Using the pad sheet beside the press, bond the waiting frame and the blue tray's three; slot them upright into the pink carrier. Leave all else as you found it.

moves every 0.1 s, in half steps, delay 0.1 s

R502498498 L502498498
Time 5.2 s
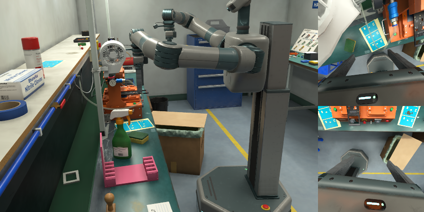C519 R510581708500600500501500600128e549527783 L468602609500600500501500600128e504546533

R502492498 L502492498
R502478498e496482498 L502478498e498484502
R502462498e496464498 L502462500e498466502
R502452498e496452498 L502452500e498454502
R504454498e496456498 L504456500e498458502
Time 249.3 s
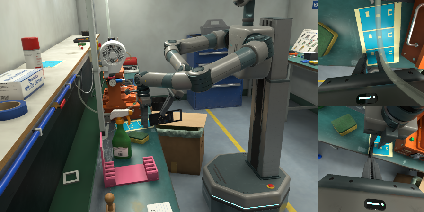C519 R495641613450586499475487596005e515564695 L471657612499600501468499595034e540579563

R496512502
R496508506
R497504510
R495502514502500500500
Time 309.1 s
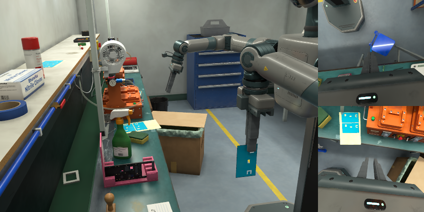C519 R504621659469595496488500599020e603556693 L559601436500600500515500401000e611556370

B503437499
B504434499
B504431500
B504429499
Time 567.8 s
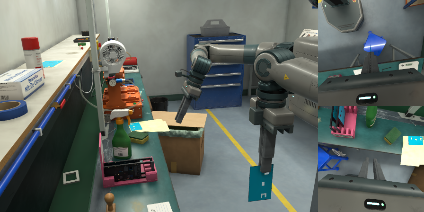C519 R513623547462592495487500599017e554561631 L560600406500600499512499401000e612551341

R510496644500500496500
R512496644500500496500
R510496644500500496500
R512496644502500496500
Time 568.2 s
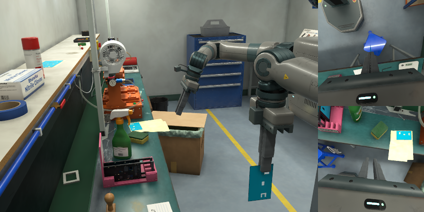C519 R514622570464593495487500599017e573560648 L560600406500600499512499401000e612551341

R510494644502500496500
R510494644502500496500
R510494644502500496503
R510496644502500496500
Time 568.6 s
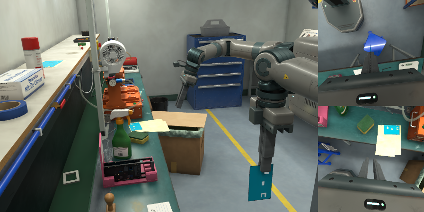C519 R516622593466594495487500599019e592559659 L560600406500600499512499401000e612551341

R510496642
R509494638502502496500
R510494622
R509496598
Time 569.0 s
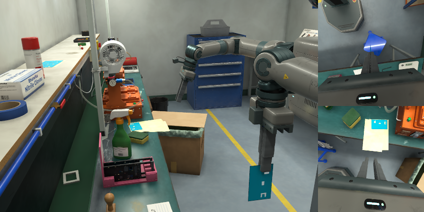C519 R517621615468595496487500599020e608557665 L560600406500600499512499401000e612551341

R506496566
R502496536
hold
R502498506500500500500
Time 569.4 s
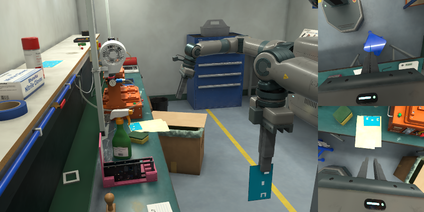C519 R518621626469595496488500599020e615556666 L560600406500600499512499401000e612551342

hold
hold
hold
R502498498 B500498500
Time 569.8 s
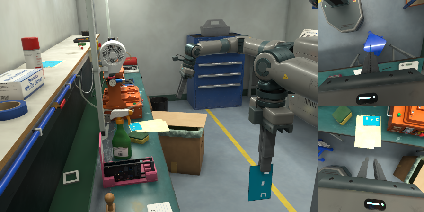C519 R518621626469595496487500599020e616556666 L560600406500600499512499401000e612551342

B501495500
B501489500
B502483500
B502476500
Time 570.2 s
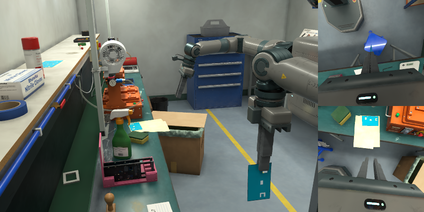C519 R517621629469595496487500599020e615556668 L559600408500600499512499401000e611551344

B503471500
B503465500
B504461500
B505456500
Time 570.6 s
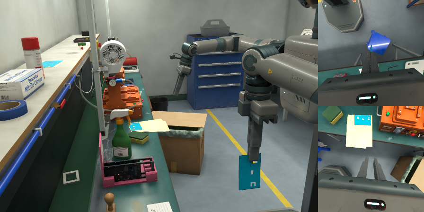C519 R514621642469595496487500599020e612556680 L557600422500600499512499401000e609551355

B506451500
B506446500
B506443500
B506439500
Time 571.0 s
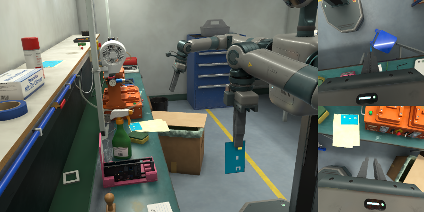C519 R509621663469595496487500599020e607556701 L551600443500600499512499401000e604551376

B506436500
B507433500
B507431500
B508429500
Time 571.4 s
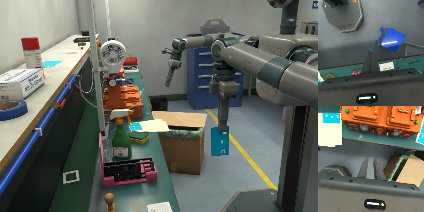C519 R503621691469595496487500599020e601556727 L545600471500600499512499401000e598551403

B508427500
B508426500
B507426500
B507426500
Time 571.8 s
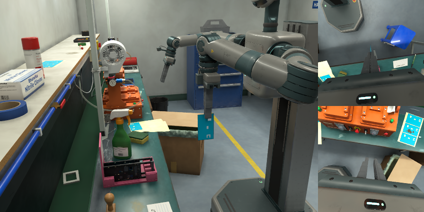C519 R496621722469595496487500599020e594556758 L538600502500600499512499401000e590551433

B508426500
B508427500
B508429500
B507431500
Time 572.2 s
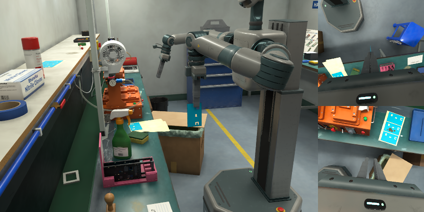C519 R488621753469595496487500599020e587556789 L531600533500600499512499401000e583551465

B507434500
B506436500
B506439500
B506443501
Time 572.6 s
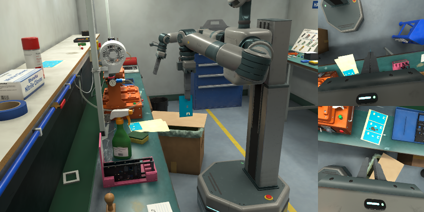C519 R482621781469595496487500599020e580556818 L524600561500600499512499401000e577551493

B506447500
B505451500
B505456500
B504462500
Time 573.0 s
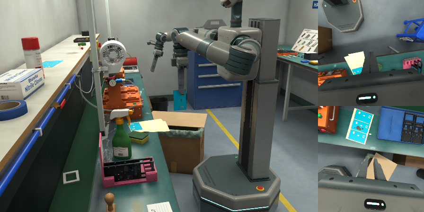C519 R477621803469595496487500599020e575556841 L519600583500600499512499401000e571551516

B503467500
B503472500
B503477500
B502483500
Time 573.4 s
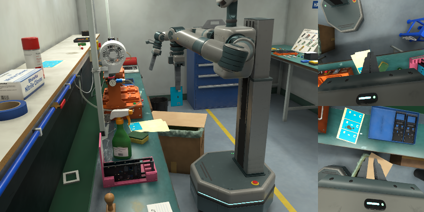C519 R474621816469595496487500599020e571556855 L516600596500600499512499401000e568551530

B501489500
hold
hold
hold
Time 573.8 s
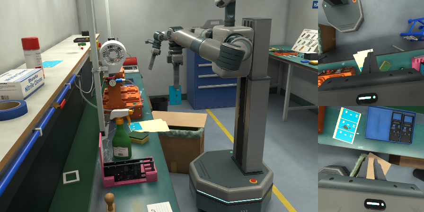C519 R473621820469595496487500599020e570556860 L515600600500600499512499401000e567551535

hold
hold
R484500507500500502500
R463502515500500504500
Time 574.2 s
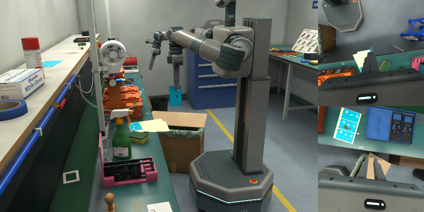C519 R473621820469595496487500599020e570556860 L515600600500600499512499401000e567551535

R431504523499500508500
R406506532499500510500
R386508540499500512500
R377510544499500512500
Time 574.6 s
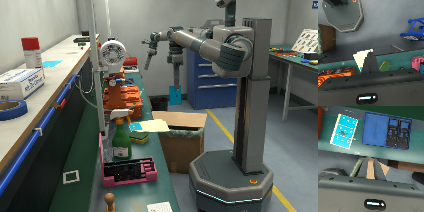C519 R462622824466594495487500599020e565557859 L515600600500600499512499401000e567551535

R373510547499500514500
R371510547499500514500
R369510547499500516500
R369510547499500516500e411512462
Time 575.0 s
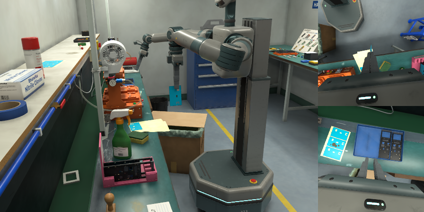C519 R441624831460591494487501599020e553560855 L515600600500600499512499401000e567551535

R369508549499500516500e411516456
R369508549501500516500e402514448
R369514547501500516500e396524439
R375524543501500514500
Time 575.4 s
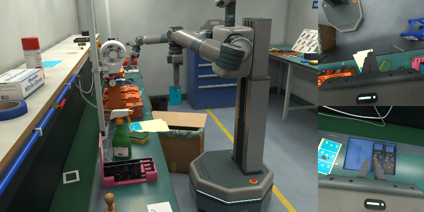C519 R420626839453588493486501599020e539562849 L515600600500600499512499401000e567551535

R392546531501500512500
R415568520
R445572510
R466564504
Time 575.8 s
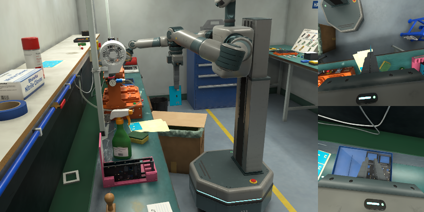C519 R403634844449585492486501599020e524567838 L515600600500600499512499401000e567551535

R484540501
hold
hold
hold
